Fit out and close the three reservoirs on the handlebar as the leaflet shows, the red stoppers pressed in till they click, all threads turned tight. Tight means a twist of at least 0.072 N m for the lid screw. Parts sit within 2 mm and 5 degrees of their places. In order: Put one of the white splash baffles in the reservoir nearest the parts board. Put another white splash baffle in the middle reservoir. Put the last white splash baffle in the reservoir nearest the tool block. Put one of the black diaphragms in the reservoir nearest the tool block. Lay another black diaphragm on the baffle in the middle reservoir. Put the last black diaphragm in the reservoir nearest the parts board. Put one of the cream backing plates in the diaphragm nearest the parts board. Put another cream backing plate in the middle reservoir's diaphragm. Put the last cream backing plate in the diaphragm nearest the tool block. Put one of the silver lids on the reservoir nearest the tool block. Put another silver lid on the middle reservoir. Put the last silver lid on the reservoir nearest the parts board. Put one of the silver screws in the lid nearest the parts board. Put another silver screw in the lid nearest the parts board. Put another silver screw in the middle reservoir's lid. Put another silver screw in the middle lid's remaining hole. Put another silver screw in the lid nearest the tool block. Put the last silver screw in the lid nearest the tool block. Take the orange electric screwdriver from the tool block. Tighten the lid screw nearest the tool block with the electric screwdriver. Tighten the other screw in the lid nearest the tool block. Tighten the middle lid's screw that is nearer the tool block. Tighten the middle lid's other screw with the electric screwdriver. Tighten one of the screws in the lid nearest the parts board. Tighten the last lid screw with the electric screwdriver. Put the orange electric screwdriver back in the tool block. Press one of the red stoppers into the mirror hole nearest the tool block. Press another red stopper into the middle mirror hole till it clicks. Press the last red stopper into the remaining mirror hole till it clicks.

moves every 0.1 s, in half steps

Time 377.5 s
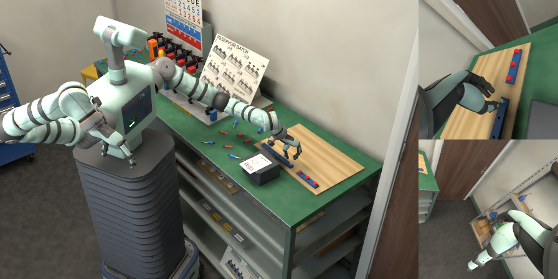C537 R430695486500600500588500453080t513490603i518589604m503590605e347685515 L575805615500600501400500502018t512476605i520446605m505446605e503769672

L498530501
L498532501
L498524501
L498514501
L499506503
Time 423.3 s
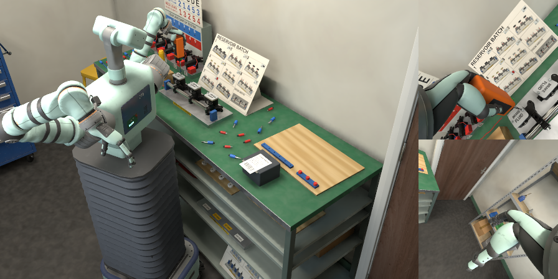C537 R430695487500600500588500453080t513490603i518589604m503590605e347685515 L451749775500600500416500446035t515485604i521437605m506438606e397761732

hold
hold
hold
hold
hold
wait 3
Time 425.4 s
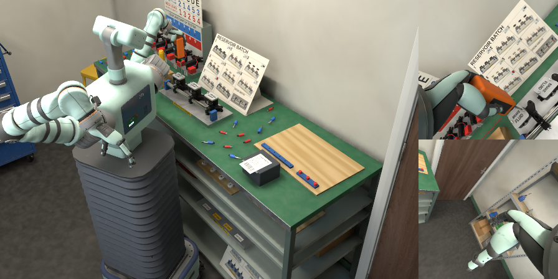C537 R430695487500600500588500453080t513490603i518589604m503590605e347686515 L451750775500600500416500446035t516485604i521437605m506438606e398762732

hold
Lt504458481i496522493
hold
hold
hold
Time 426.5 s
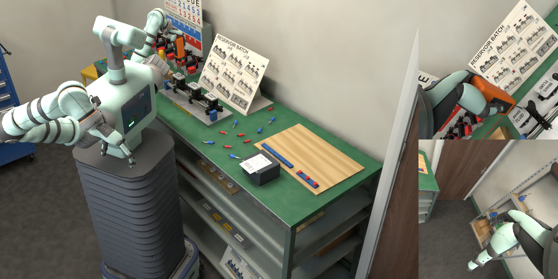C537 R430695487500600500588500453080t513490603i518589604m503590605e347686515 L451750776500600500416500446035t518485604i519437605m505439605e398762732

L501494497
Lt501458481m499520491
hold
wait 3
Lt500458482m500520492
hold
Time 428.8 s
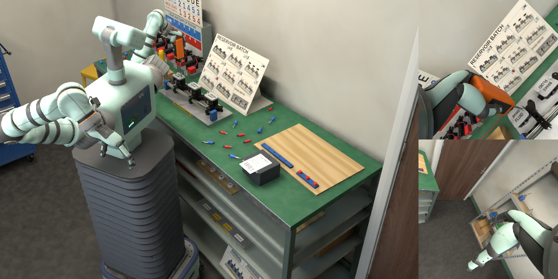C537 R429695486501600500588500453080t513490603i518589604m503590605e347685515 L450752776500600500416500445035t515485604i520437605m506438605e398763731

hold
hold
hold
hold
hold
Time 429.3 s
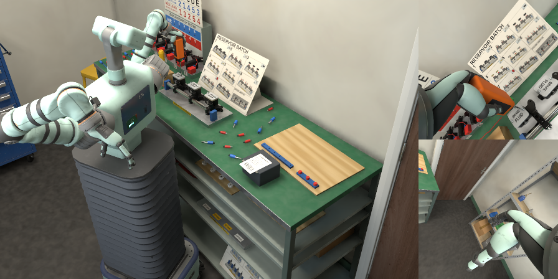C537 R429695486500600500588500453080t513490603i518589604m503590605e347686515 L451752776500600500416500446035t514485604i520437605m506437605e398763731

L502504503
L502498503
L501492502
L500488500e501494504
L502486499t505459482m499522491
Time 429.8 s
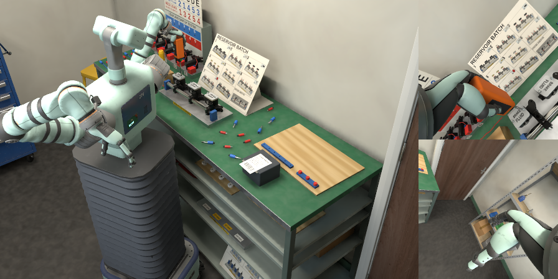C537 R430695487500600500588500453080t513490603i518589604m503590605e347686515 L451751776500600500416500446035t513485604i520437605m506437606e398762732

L502488496
L501490497
hold
hold
hold
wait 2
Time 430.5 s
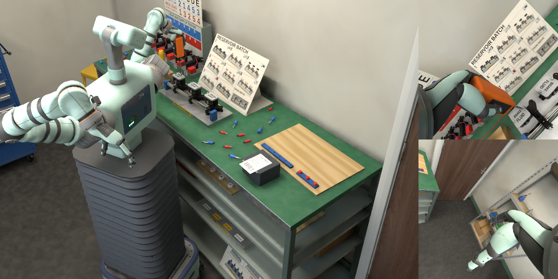C537 R430695487500600500588500453080t513490603i518589604m503590605e347686515 L451750776500600500416500446035t514485604i521437605m507437606e398761732

hold
Lt505458482m498522491
hold
hold
L503498498
L505500497
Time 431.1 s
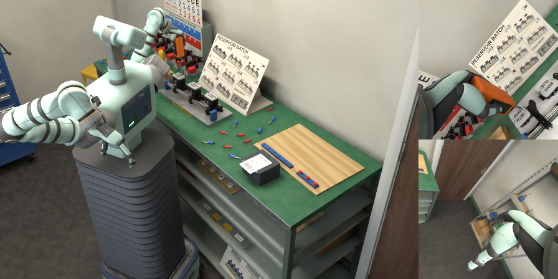C537 R430695487500600500588500453080t513490603i518589604m503590605e347686515 L451750776500600500416500446035t515485604i520437605m506437606e398762732

L502502496
L501500497
L502500499
L502502499
L502502499
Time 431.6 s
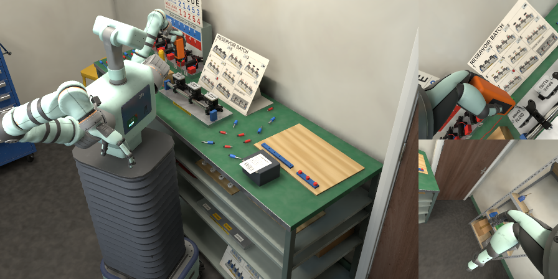C537 R430695487500600500588500453080t513490603i518589604m503590605e347686515 L451752776500600500416500446035t515485604i520437605m506437606e399763731

L502502499
L502504499
L502506499
L502506499
hold
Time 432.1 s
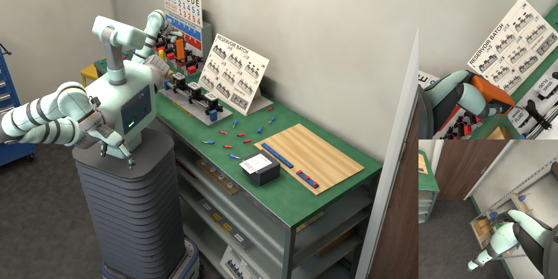C537 R429695486500600500588500453080t513490603i518589604m503590605e347686515 L451752776500600500416500446035t515485604i520437605m505438605e399764731

hold
hold
hold
hold
hold
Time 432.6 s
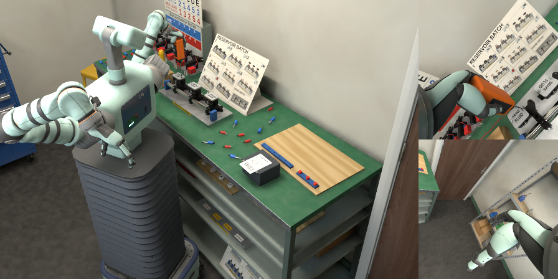C537 R430695486500600500588500453080t513490603i518589604m503590605e347686515 L451753776500600500416500446035t515485604i520437605m505438605e399764731

hold
L503506501
L504506499
L504506499
L504506499
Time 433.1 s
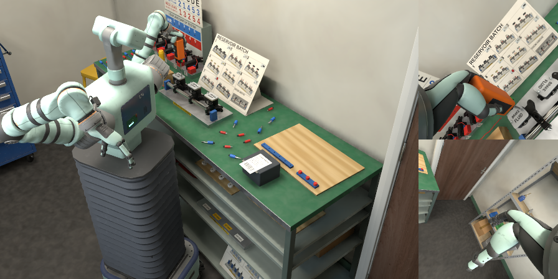C537 R429695486500600500588500453080t513490603i518589604m503590605e347686515 L451753775500600500416500446035t515485604i520437605m505438605e399764731

L504506499t505458481
L506508501
L506508501
L504506499
hold
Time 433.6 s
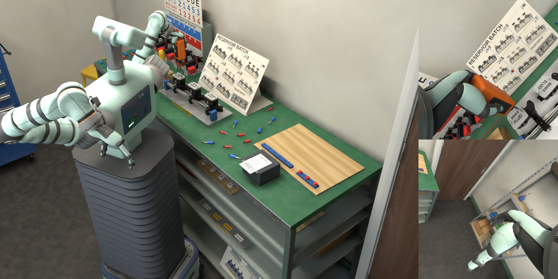C537 R429695486500600500588500453080t513490603i518589604m503590605e347686515 L452753775500600500416500446035t517485604i520437605m505438605e399764731

hold
hold
hold
L503508501
Lt501458481m499520492
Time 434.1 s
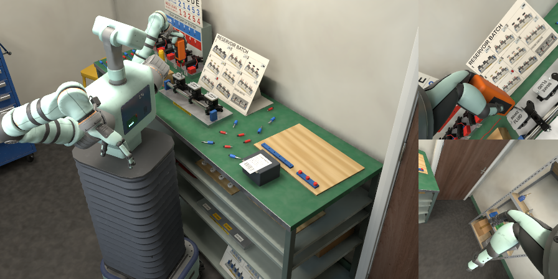C537 R429695486500600500588500453080t513490603i518589604m503590605e347686515 L452753775500600500416500446035t518485604i520437605m505438605e399764731

hold
hold
hold
Lt497458481i499523493m500517494
L504508502
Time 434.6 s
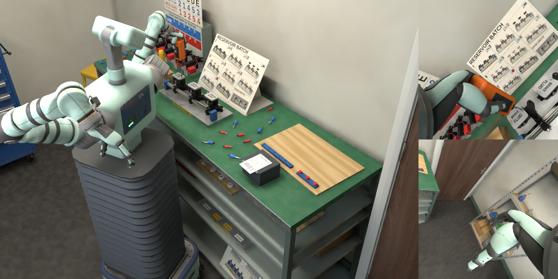C537 R429695486501600500588500453080t513490603i518589604m503590605e347686515 L451753775500600501417501444034t524485604i518436605m503441604e399765731

Lt492459482i500524493m501515495
hold
Lt490459482
hold
Lt489458481
L506510501
Lt488458481
hold
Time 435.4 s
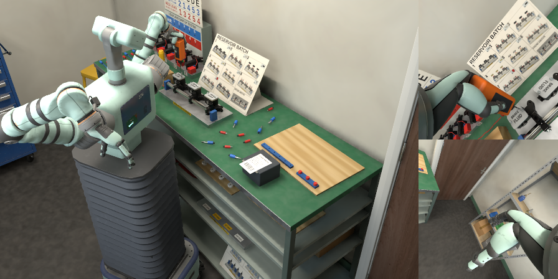C537 R429695486501600500588500453080t513490603i518589604m503590605e347686515 L452753775500600501417500444034t523485604i518436605m503441605e399765731

Lt487458481i501524493
hold
hold
Lt486458481i500523493
hold
hold
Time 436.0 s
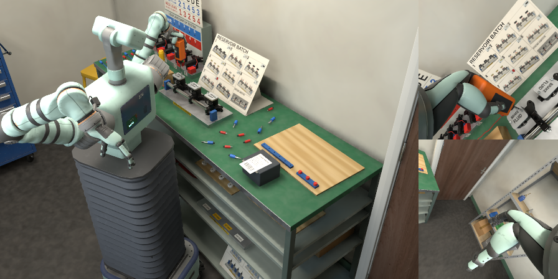C537 R429695486501600500588500453080t513490603i518589604m503590605e347686515 L452753775500600501418500443034t522485604i519436605m503441605e399765731

hold
hold
Lt488458481i499523494m502517494
L502508503
L502504503500500500500
L502498503500494500500e504504499
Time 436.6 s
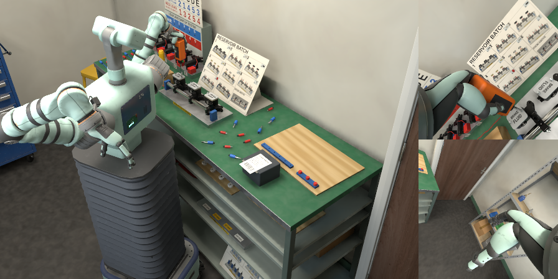C537 R429695486500600500588500453080t513490603i518589604m503590605e347686515 L452753775500600500418500442035t519485604i521436605m505440605e399764731

L502494503500488500500
L502492503500484500500
L503492501500486500500i498521494
L502492499500490500500
L502490499500494500500
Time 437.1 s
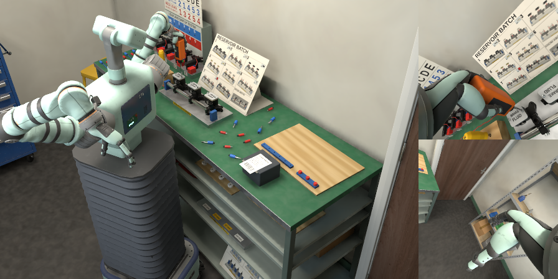C537 R430695487500600500588500453080t513490603i518589604m503590605e347685515 L452753775500600500429500430036t513485604i522437605m506438606e397764730

L502486499i497520495m499520492
L502482499500502500500
L502474499500502500500
L502462496500504500500t505458482i496522493m498522490
L505448489502508499500e495466518
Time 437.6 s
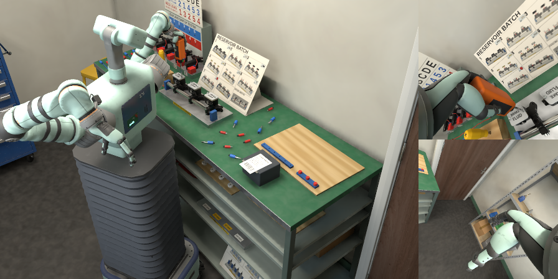C537 R430694488500600500588500453080t513490603i518589604m503590605e347685515 L452752776499600499431499428036t512485604i522437606m506438606e396761731

L513442472502512499500
L524464457500514500500
L537486448500516500500
L546496443500518500500e503498505
L543506449499518498500
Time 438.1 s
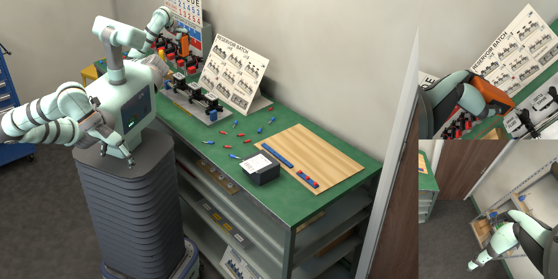C537 R429695486500600500588500453080t513490603i518589604m503590605e347685515 L458744766500600501423500436035t513485604i520437605m504438606e395754734

L534514460499514498500
L521520474500510500500
L509520484500508500500
L503510493
hold
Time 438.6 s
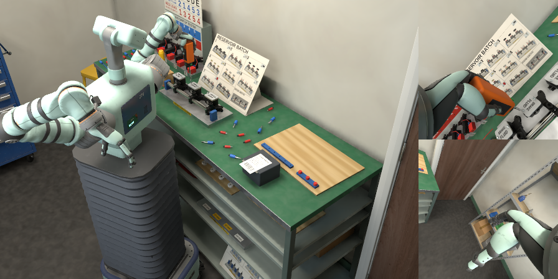C537 R430695487500600500588500453080t513490603i518589604m503590605e347685515 L464749759500600501417501445035t513485604i520437605m504438606e397759733

L502496499
hold
L502496499
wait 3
Lt503458482m501521491
hold
hold
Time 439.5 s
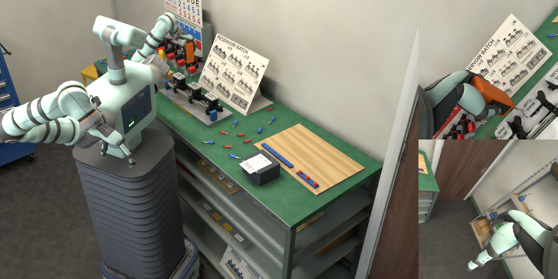C537 R430695487500600500588500453080t513490603i518589604m503590605e347685515 L464749759500600500417501445035t512485604i521437605m505437606e397759733

L502498499
L504502499
hold
hold
hold
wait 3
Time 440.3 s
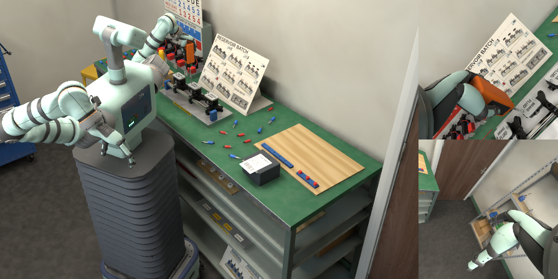C537 R430695487500600500588500453080t513490603i518589604m503590605e347685515 L465750759500600500417501445035t510485604i521437605m506437606e398760733

L502494496t507458482
L503494493
L503496493
L502496496
hold
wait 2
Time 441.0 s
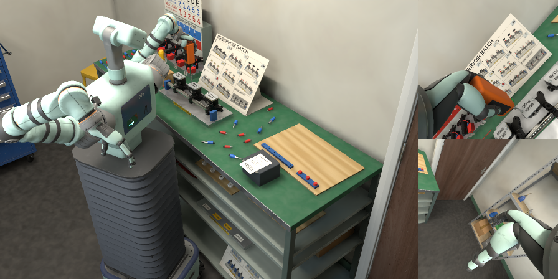C537 R430695487500600500588500453080t513490603i518589604m503590605e347685515 L465750758500600500417501445035t511485604i521437605m506437606e397760733

hold
hold
L500496500
L501496502
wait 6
L500494500
L500496500e506504501
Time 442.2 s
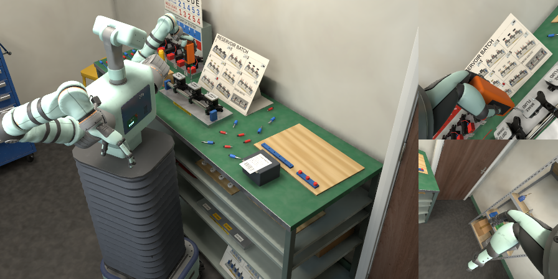C537 R430695487500600500588500453080t513490603i518589604m503590605e347685515 L465750758500600500417500445035t511485604i521437605m506437606e397760733

L500498500
L500500500
L502500499t507458482
L502502499
L502504499
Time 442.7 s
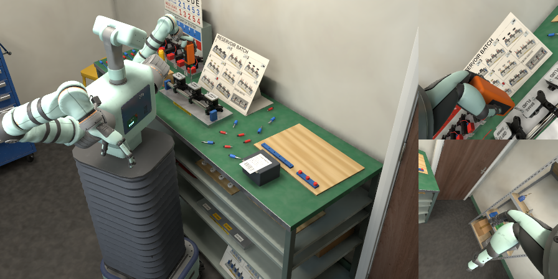C537 R430695487500600500588500453080t513490603i518589604m503590605e347685515 L465751759500600500417500445035t512485604i521437605m506437606e398762732

L502504499
L502506499
L502508499
hold
hold
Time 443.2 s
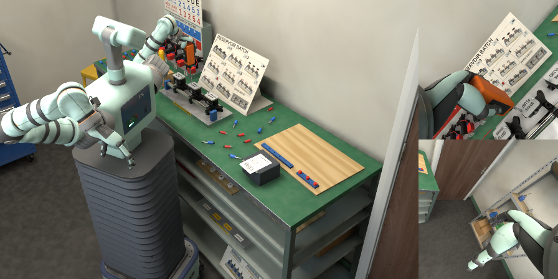C537 R429695486500600500588500453080t513490603i518589604m503590605e347685515 L465752758501600501417501445035t513485604i521437605m505438605e399762732

hold
hold
hold
hold
hold
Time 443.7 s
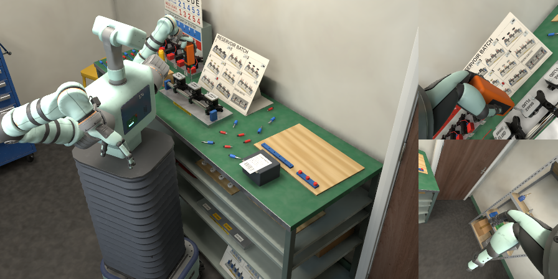C537 R429695486500600500588500453080t513490603i518589604m503590605e347685515 L465752758501600501417501445035t513485604i521437605m505438605e399762732

L502508503
L503508505
L503508505
hold
L503508505
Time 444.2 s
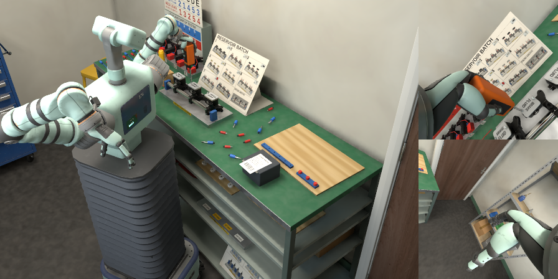C537 R429695486500600500588500453080t513490603i518589604m503590605e347685515 L465752759501600501417501445035t513485604i521437605m505438605e399763732

hold
L505508504
L505510504
hold
hold
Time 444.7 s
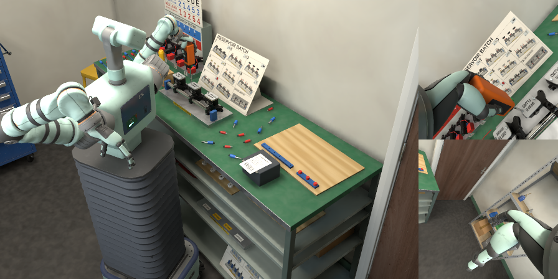C537 R429695486501600500588500453080t513490603i518589604m503590605e347685515 L465752759500600501417501445035t513485604i521437605m505438605e399763732

hold
hold
Lt504458481i497521494m499520492
hold
hold
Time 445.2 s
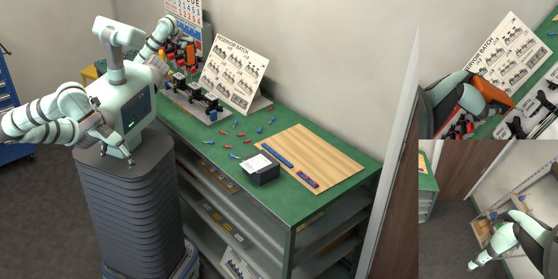C537 R429695486500600500588500453080t513490603i518589604m503590605e347685515 L465753759500600500417501445035t513485604i520437605m505438605e399763732

hold
L502508503
hold
L504508502
hold
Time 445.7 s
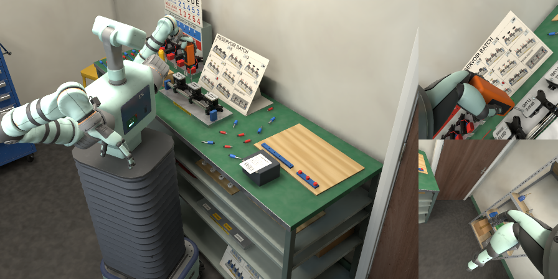C537 R429695486500600500588500453080t513490603i518589604m503590605e347685515 L465753759500600500417501445035t513485604i520437605m505438605e399763732

L504508502
hold
hold
L502508503
hold
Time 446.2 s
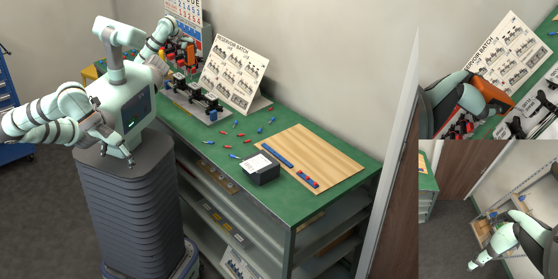C537 R429695486500600500588500453080t513490603i518589604m503590605e347685515 L465753759500600500417501445035t514485604i520437605m505438605e399763732

Lt502458481m500520493
hold
hold
Lt497458481m500518493
hold
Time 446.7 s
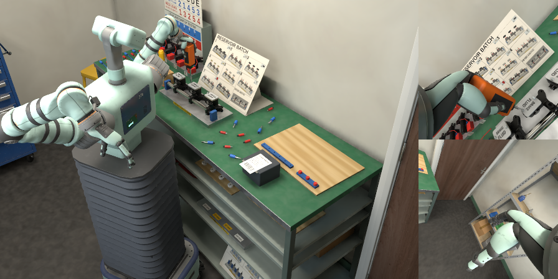C537 R429695486501600500588500453080t513490603i518589604m503590605e347685515 L464753759501600500417501444034t522485604i518436605m504441605e399763732

Lt491458481i500523493m500515494
hold
Lt489458481
hold
Lt488458481m501515495
hold
Lt487457481i500523494
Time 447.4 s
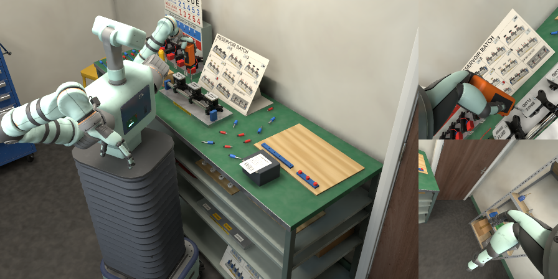C537 R429695486501600500588500453080t513490603i518589604m503590605e347685515 L465753759501600500418501443035t521485604i518436605m503441605e399763731

hold
L506506501
L506502501500502500500
L506496501500496500500
L504492502500490500500e498492504
L504492502500486500500e499488506
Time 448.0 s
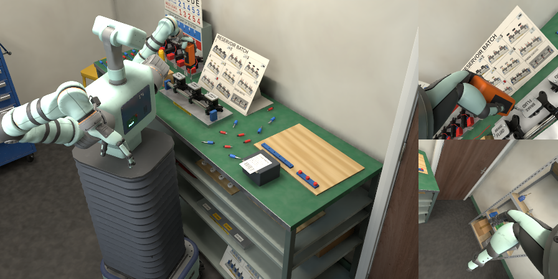C537 R430695486500600500588500453080t513490603i518589604m503590605e347685515 L465753759501600500422500437035t518486604i520436605m503440606e398762732

L504492502500486500500
L501490502500490500500t491457480i499521494m501517493
L500488500501494502500
L500486500503498501500
L502480499502500499500t493458481
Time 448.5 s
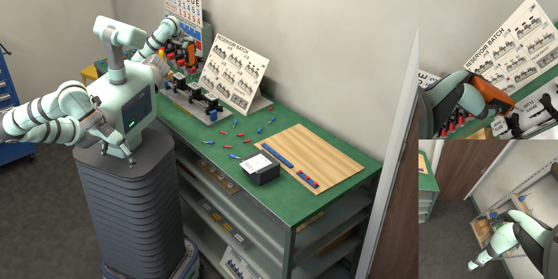C537 R430695487500600500588500453080t513490603i518589604m503590605e347686515 L465753760500600500430500428036t513486604i521436605m504438606e396758733

L502474499
L501466497502508499500t505458482i497523493m501521490
L501456494502514499500
L504446488502524499500e511474519
L505454479500532500500e514482517
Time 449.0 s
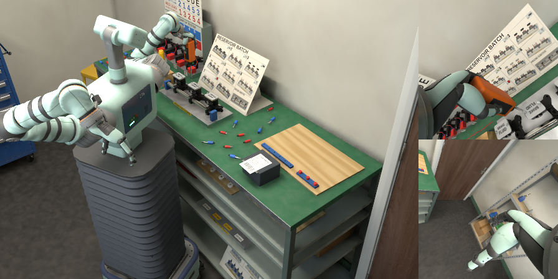C537 R430694487500600500588500453080t513490603i518589604m503590605e347685515 L466746760500600500425500434036t514486604i520437605m506438606e396754735

L511480478500534500500
L519492478500534500500
L523498477500534500500
L522500475500534500500
L519504475500536500500e522518504
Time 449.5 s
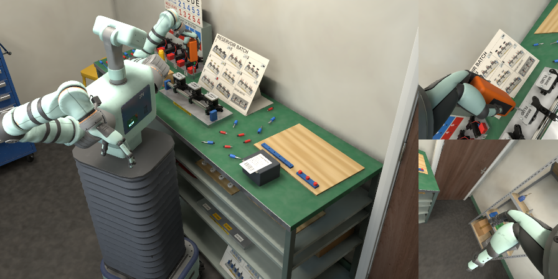C537 R430695487500600500588500453080t513490603i518589604m503590605e347685515 L470745753500600500408500462036t514486604i520437605m507438606e400755737

L518506473500536500500e524520503
L515508475498532501500t505458481e523522502
L513512479498528501500e516520499
L509512489500522500500
L504506495500514500500
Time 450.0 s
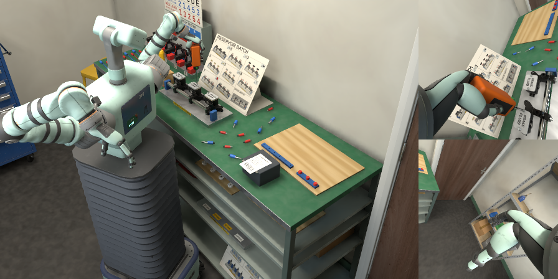C537 R430695487500600500588500453080t513490603i518589604m503590605e347686515 L474748748500600500401500490036t516486604i520437605m507438606e406760737

L501502497500508500500
hold
hold
hold
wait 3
L501496502
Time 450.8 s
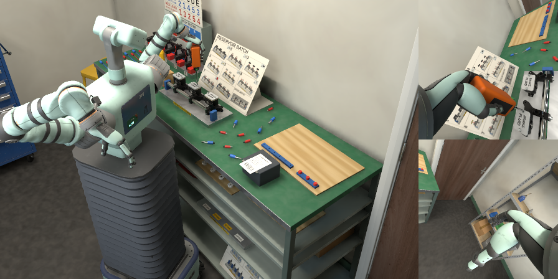C537 R430695487500600500588500453080t513490603i518589604m503590605e347686515 L474749747500600500400500493036t516486604i520437605m507438606e406761736

L502496503
L504498502
L504498502
hold
L500496500
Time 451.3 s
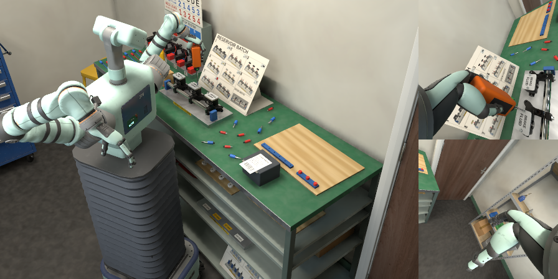C537 R430695487500600500588500453080t513490603i518589604m503590605e347686515 L474750748500600500400500494036t516486604i520437605m507438606e407762737

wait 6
L502496499
L502498499
L502500499
L501502497
L499502498
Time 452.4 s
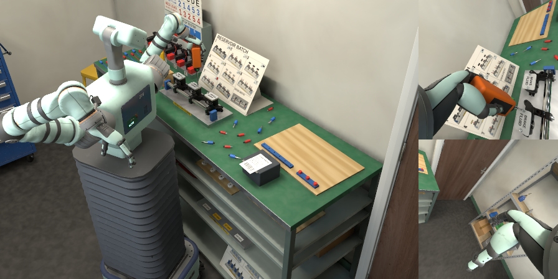C537 R430695487500600500588500453080t513490603i518589604m503590605e347686515 L474751749500600500400500493036t516486604i520437605m507438606e407763736

L499502498
L502504499
L502504499
L502506499
hold
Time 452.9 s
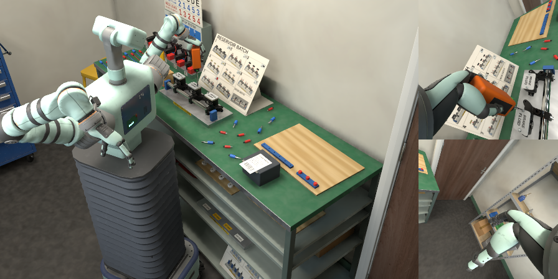C537 R429695486500600500588500453080t513490603i518589604m503590605e347685515 L474752748500600500400500493035t516486604i520437605m507439605e407764735

Lm498520492
L502506503
hold
hold
hold
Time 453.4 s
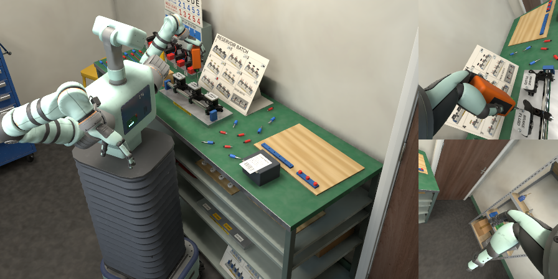C537 R430695486500600500588500453080t513490603i518589604m503590605e347686515 L474752748500600500400500493035t516486604i520437605m505439605e407764735

hold
hold
hold
hold
hold
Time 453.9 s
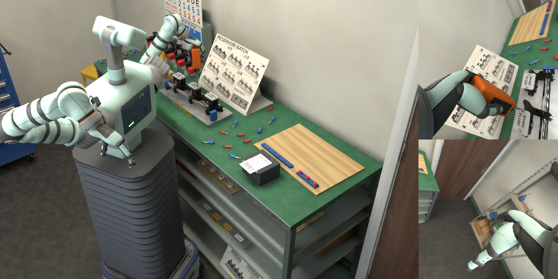C537 R430695486500600500588500453080t513490603i518589604m503590605e347686515 L474752748500600500400500493035t516486604i520437605m505439605e407764735

hold
L503506501
hold
L501506502
L501508502
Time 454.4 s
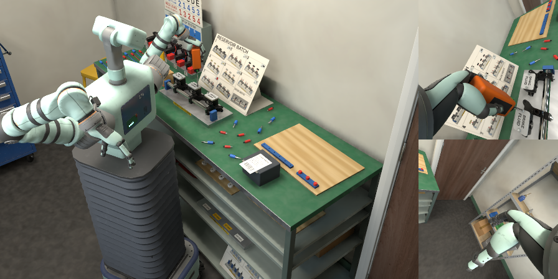C537 R429695486500600500588500453080t513490603i518589604m503590605e347686515 L474752748500600500400500493035t516486604i520437605m505439605e407764735

hold
hold
hold
hold
hold
